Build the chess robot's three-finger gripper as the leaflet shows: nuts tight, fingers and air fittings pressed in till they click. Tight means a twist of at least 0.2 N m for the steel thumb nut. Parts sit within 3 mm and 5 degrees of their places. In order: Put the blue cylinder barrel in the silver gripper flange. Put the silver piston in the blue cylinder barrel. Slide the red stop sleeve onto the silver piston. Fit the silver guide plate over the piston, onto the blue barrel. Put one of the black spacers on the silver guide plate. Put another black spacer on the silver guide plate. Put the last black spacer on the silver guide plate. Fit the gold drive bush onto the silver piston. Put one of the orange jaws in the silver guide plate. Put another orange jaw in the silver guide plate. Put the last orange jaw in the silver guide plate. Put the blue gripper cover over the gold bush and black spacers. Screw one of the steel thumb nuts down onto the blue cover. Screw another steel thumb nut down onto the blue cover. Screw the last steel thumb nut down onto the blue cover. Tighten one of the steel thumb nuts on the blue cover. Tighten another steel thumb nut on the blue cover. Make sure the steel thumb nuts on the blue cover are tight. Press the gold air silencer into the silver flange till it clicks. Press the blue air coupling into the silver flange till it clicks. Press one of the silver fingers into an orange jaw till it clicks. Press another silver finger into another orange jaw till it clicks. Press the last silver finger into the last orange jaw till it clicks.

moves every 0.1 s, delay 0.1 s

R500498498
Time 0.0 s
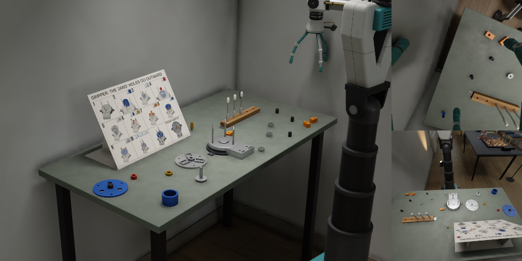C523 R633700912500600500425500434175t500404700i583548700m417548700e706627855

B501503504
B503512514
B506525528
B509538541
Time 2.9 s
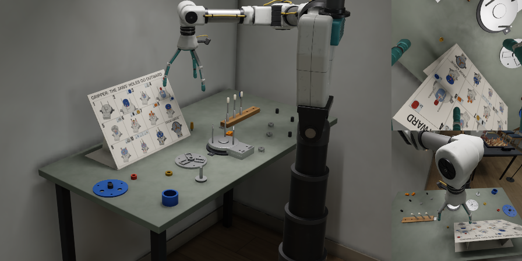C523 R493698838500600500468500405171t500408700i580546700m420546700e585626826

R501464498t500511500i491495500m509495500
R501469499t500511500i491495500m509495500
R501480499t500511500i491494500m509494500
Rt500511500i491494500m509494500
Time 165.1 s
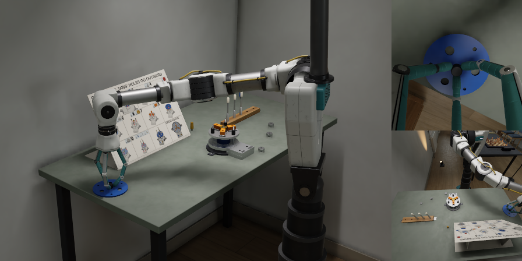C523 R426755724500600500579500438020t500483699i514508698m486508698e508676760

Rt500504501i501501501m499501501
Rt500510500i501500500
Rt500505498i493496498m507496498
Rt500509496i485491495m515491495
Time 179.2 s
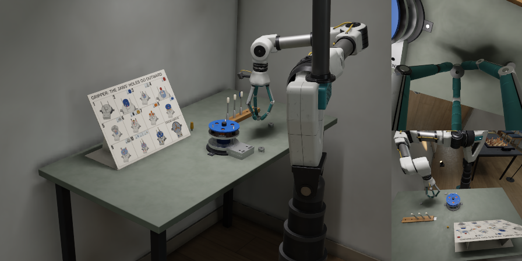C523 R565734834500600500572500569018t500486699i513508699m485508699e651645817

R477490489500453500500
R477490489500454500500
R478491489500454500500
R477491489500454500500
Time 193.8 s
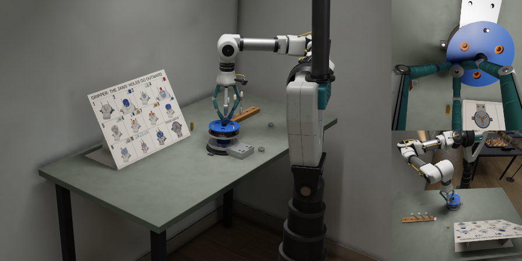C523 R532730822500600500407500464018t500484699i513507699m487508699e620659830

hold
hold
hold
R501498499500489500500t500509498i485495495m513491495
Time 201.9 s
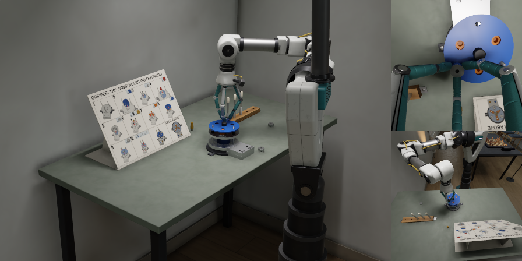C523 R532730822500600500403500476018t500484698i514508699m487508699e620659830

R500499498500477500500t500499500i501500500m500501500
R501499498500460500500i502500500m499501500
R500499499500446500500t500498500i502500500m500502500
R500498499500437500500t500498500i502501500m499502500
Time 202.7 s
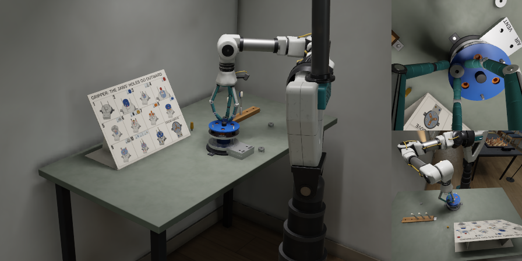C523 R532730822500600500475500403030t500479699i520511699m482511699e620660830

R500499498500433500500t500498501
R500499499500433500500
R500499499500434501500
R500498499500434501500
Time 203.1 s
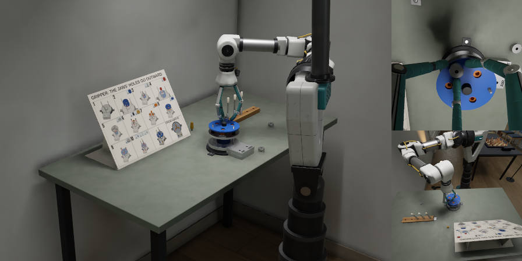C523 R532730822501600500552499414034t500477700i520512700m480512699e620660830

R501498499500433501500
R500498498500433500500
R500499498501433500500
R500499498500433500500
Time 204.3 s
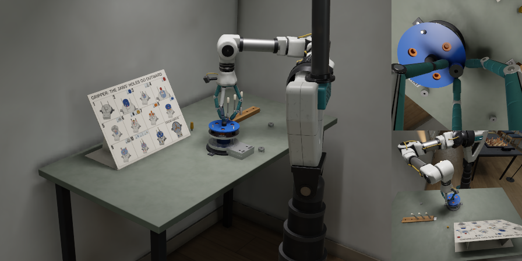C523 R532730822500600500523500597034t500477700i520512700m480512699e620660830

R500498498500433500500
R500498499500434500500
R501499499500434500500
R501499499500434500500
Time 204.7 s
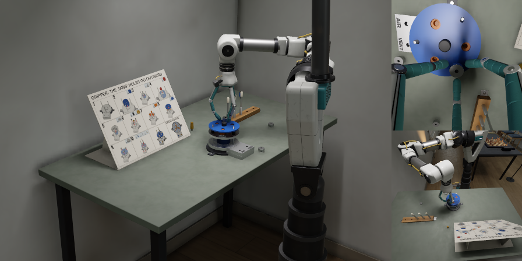C523 R532730822500600500447500585034t500477700i520512700m480512699e620660830

R501499498500437500500
R500498498500455500500
R500498499500476500500
hold
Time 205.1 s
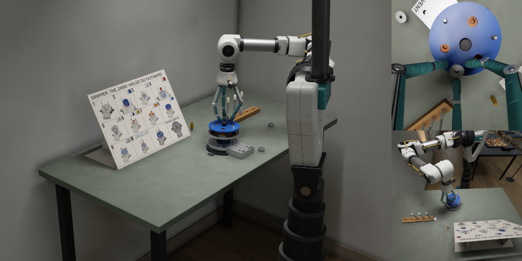C523 R532730822500600500406500534034t500477700i520512700m480512699e620660830

hold
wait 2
R500499498500501500500t500506500i495497500m504497500
R500499498500502500500t500510500i491495500m509494500
R500499498500504500500t500504499i495497499m504497499
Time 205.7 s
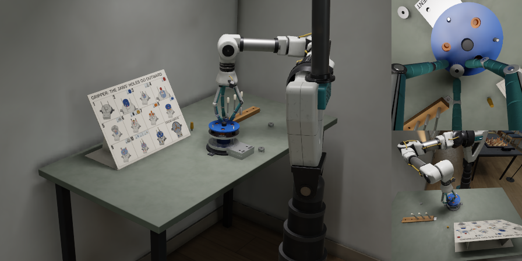C523 R532730822500600500405500531032t500478700i519511700m481512699e620660830

R501499499500506500500t500501500i499499500m500500501
R501499499500510500500t500505498i495497498m505497498
R501499499500517500500t500511497i488493496m512493496
R500498499500529500500t500511497i486493496m512493496
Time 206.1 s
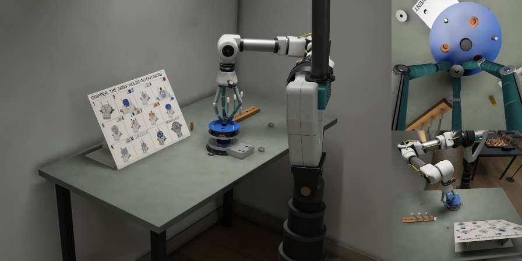C523 R532730822500600500407500537022t500483699i515509699m485509699e620660830

R500498498500541500500i486493495
R500498498500552500500
R500499498500561500500i486493495
R500499499500566500500m511494496
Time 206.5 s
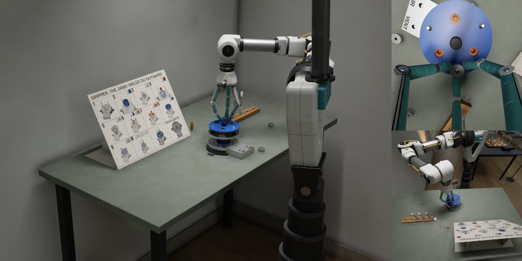C523 R532730822500600500431500573019t500485699i514508699m486508699e620660830

R500499499500568500500t500510497i485492495m512493496
R500498499501568500500t500512496i484491494m513492495
R500498499501568500500m514492495
R500499499501568500500t500513496i483491493m515492494
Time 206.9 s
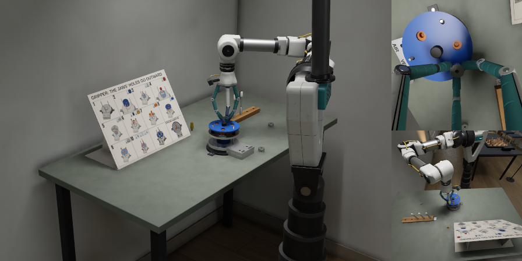C523 R532730822500600500503500600019t500484699i514508699m486507699e620660830

R500499499500568500500t500514496i482491493m516492494
R500499499500568500500
R500498500500569500500
R501498500501569500500i482490493e502493501
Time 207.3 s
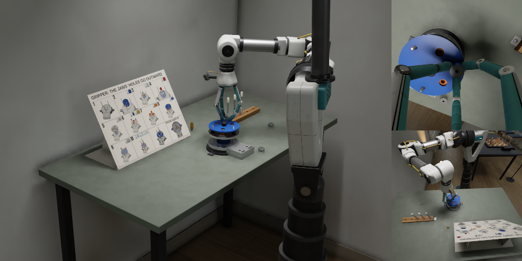C523 R532731821500600500574500567018t500485699i514508699m486507699e620660830

R501499500501569500500
R501499500501568500500
R501499499500568500500
R501499499500568500500
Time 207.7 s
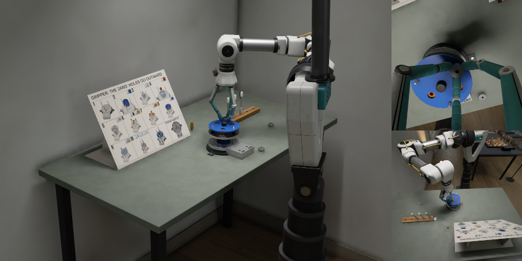C523 R532731822500600500600500493018t500485699i514508699m486507699e620659830

R501499499500568500500
R501499499500568500500
R501499499500568500500
R501499499500569500500
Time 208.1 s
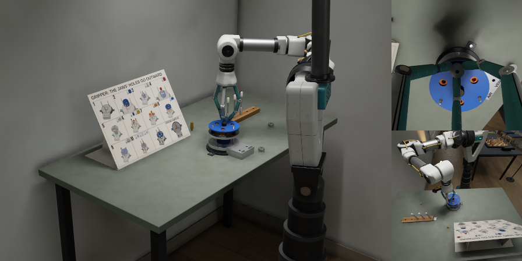C523 R531731822500600500564500423018t500485699i514508699m486508699e620659830

R501499499500569500500
R501499499500569500500
R501499498500568500500t500512496m517492494
R501499498500568500500
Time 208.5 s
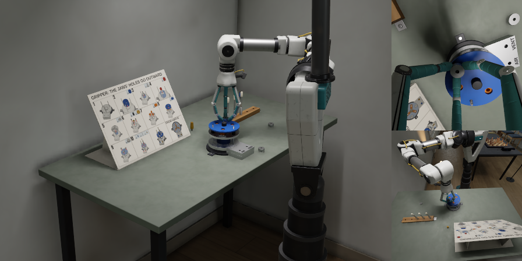C523 R532731822500600500488500401018t500485699i514508699m486508699e620659830

R501499498500568500500
R501499498500568500500
R501499498500565500500
R500499498500546500500
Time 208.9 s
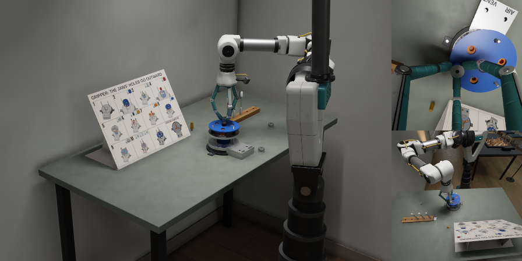C523 R532731822500600500420500440018t500485699i514508699m487508699e621659830

hold
R500499498500508500500
hold
hold
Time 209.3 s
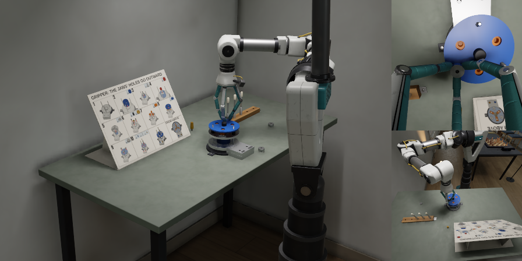C523 R532731822500600500403500476018t500485699i514508699m487508699e620659830

hold
Rt500506498i491495497m508496497
Rt500501500i500500501m500500501
Rt500499500i501500500m499501500
Rt500499500i501501500m499501500
Rt500498499i502501499m499501499
Rt500498500m498501500
Rt500494500i505503500m495503500
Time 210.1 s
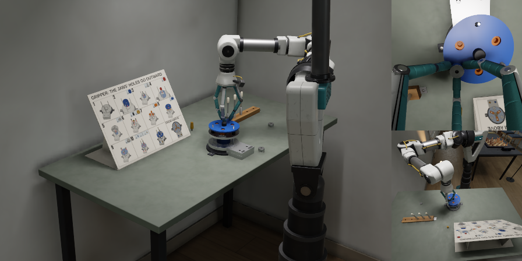C523 R532731822500600500403500476024t500482699i516509699m484509699e620659830

hold
hold
hold
R501492499500499500500
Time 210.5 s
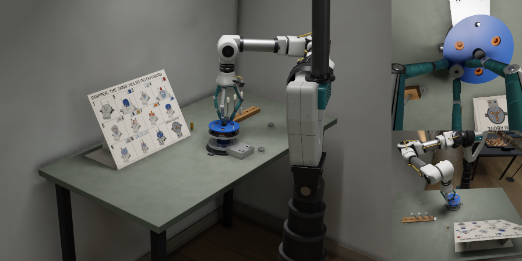C523 R532731822500600500403500476034t500477699i521512699m479512699e620659830

R503483498500497500500
R508475495500489500500
R516473490500475500500
R523479487500463500500
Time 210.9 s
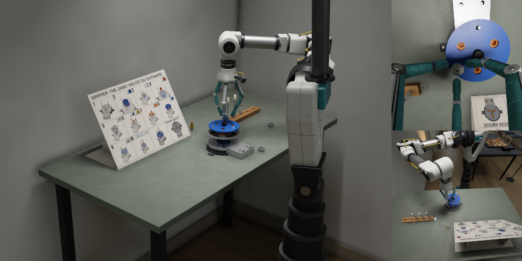C523 R533726821500600500405500469035t500476699i521512700m479512699e621658830

R526489486500455500500
R526500486500452500500
R525506486500451499500
R524510486500451499500e521475490
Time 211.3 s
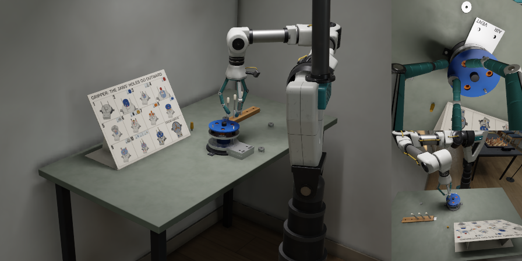C523 R542723817500600500433500426035t500476699i521512700m479512699e629647827

R524510487499451500500
R523511487499450500500
R523511487499450500500
R523511487500450500500
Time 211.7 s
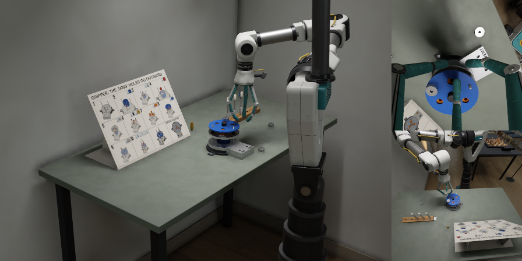C523 R550727812500600500485500401035t500476699i521512700m479512699e636638824

R523511487500451500500
R525513487500451500500
R526517486500450500500
R526524486500451500500
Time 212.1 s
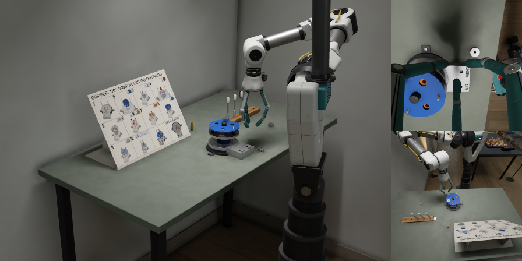C523 R558731808500600500543500409035t500476699i521512700m479512699e641632820

R526533485500454500500
R522538487500463500500
R516537491500476500500
R509528495500487500500
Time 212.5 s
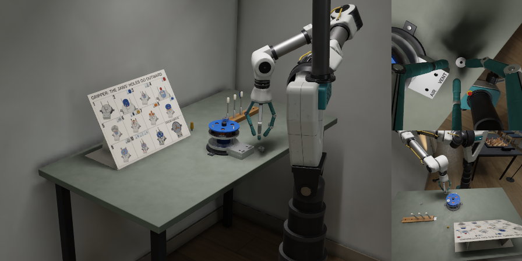C523 R566743804500600500581500442035t500476699i521512700m479512699e643628817

R504516497
hold
hold
R500499498
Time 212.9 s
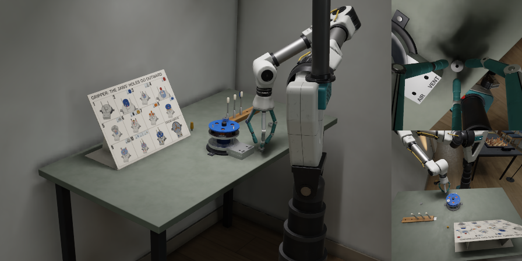C523 R567749803500600500586500448035t500476699i521512700m479512699e642630819

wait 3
R500506499
R500513499
R500517499
R501515499
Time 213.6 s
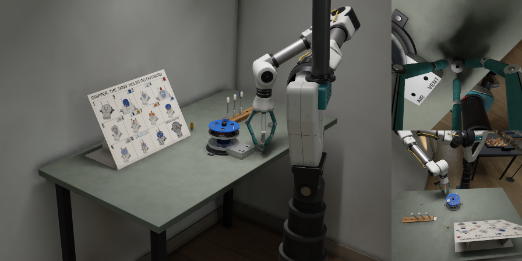C523 R567751803500600500585500448035t500476699i521512700m479512699e641631820

R501509498
hold
hold
hold
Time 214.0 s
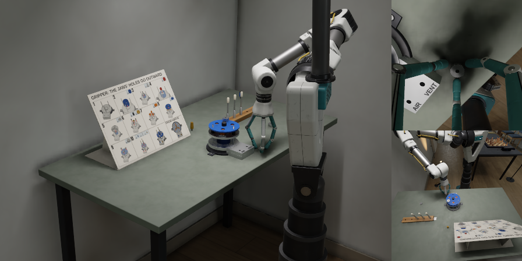C523 R567755803500600500585500448035t500476699i521512700m479512699e639633821

Rt500502500i498499500m502499500
Rt500508500i493496500m507496500
Rt500501500i498499500m501499500
Rt500505499i493496498m507496498
Rt500502500i498499500m502499500
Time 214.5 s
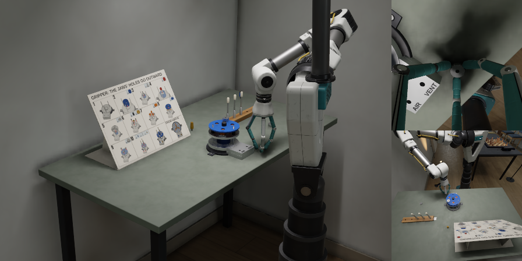C523 R567755803500600500585500448026t500480699i517510699m483510699e639633821

Rt500504501i497498501m503498501
Rt500499500i499500500m501500500
Rt500503498i493496497m506496497
Rt500508497i488493495m511494495
Rt500510497i487493495m512493495
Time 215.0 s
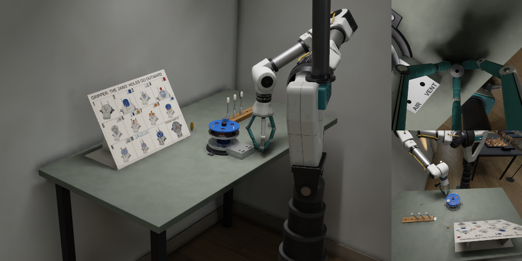C523 R567755803500600500585500448021t500483699i515508699m485508699e639633821

R500497499m512495496
R500489499t500508497e506497496
R499477499500498500500e510492493
R494461499500490500500t500507498
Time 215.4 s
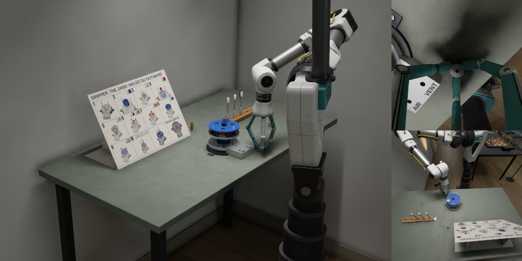C523 R567754803500600500585500448019t500484698i514508699m486508698e640633821

R488449499500480500500
R482449499500468500500
R477455499500459500500
R475466499500453500500
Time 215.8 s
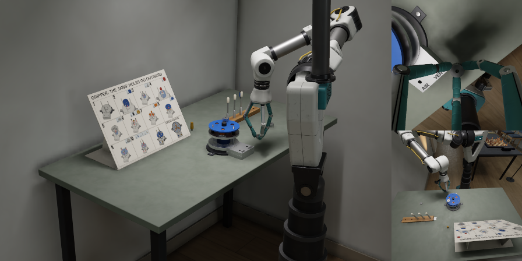C523 R564739803500600500594500466019t500484698i514508699m486508698e643630818

R475474500500451500500
R477481500500450500500
R478484499500450500500
R479487499500450500500
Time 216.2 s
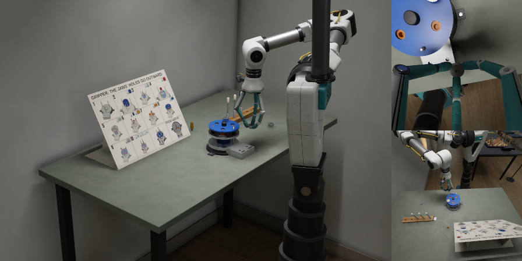C523 R555730804500600500598500522019t500484698i514508699m486508698e639634821

R479489499500451500500
R479491499500451500500
R480492499500451500500
R480493499500450500500
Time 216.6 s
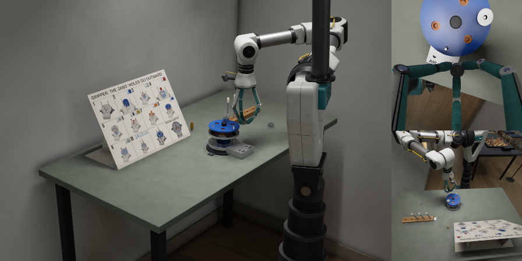C523 R548726804500600500569500572019t500484698i514508699m486508698e633642825

R480493500501450500500
R480493499501450500500
R480493499500450500500
R480493499500450500500i487492495m512496496
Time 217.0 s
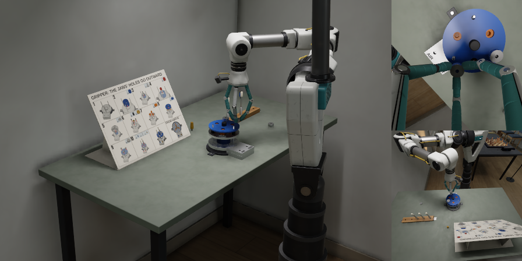C523 R541724805500600500517500599019t500484698i514508699m486508698e626651828

R479493499500451500500
R479494499500451500500
R478495499501450500500e476519503
R478496499500450500500e476517502
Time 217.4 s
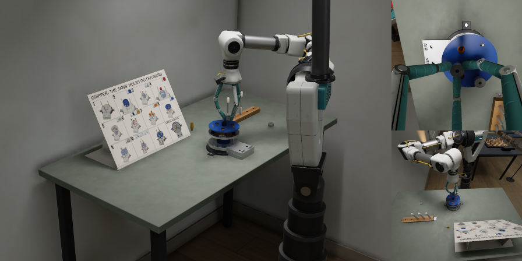C523 R534722805500600500459500591019t500484698i514508699m486508698e618661830

R477496500501450500500
R476498500500450500500
R475501500500452500500
R478507499500458500500
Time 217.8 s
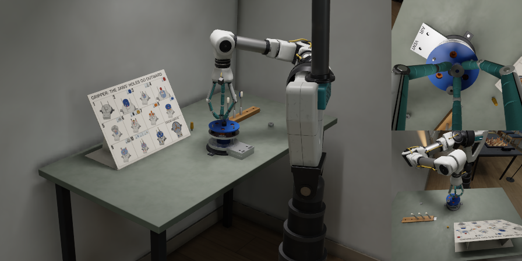C523 R526721806500600500415500553019t500484698i514508699m486508698e608667831

R482512499501467500500
R489510499501480501500
R495505499501490501500
Ri486494495
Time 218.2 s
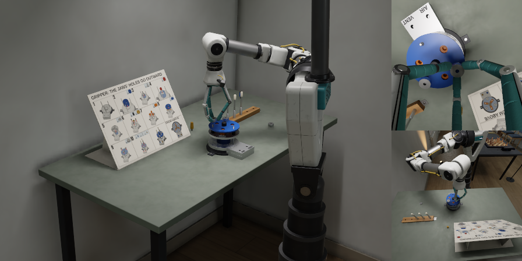C523 R519725806501600500401501513019t500484698i514508699m486508698e601672831

R501499498
R500499498500500500500
hold
hold
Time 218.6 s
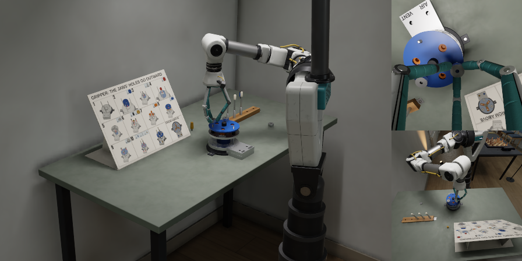C523 R518725806500600501401500510019t500484698i514508699m486508698e601672831

R501499498
R501501498
R501503498
R501504499
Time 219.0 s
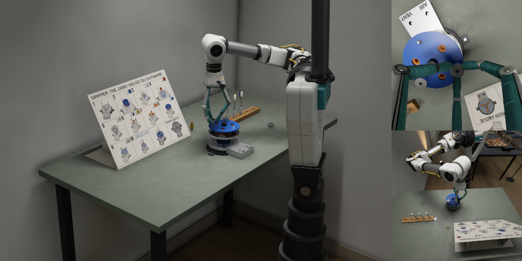C523 R518726806500600500401500510019t500484698i514508699m486508698e601673831

R501504499
R501504499
R500504498
R500505498
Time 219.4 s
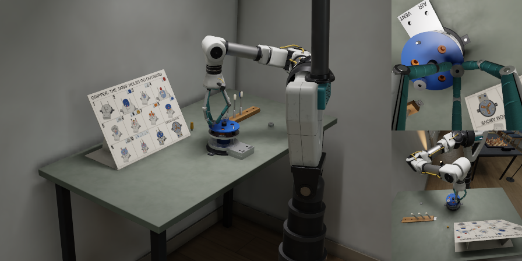C523 R519728806500600500401500510019t500484698i514508699m486508698e602673831

R500505499
R501504499
hold
hold
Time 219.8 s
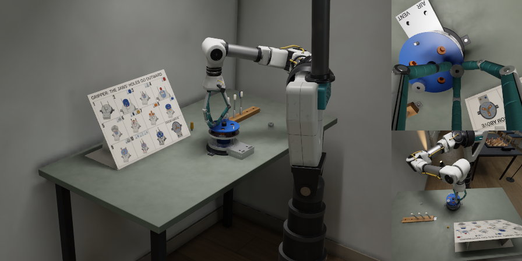C523 R519729806500600500401500510019t500484698i514508699m486508698e602673831

R500500499499508500500t500509497i485492494m514495496
R500500499499518500500t500510497i484491493m515494495
R500500499500532500500
R500500499500543500500i483492494
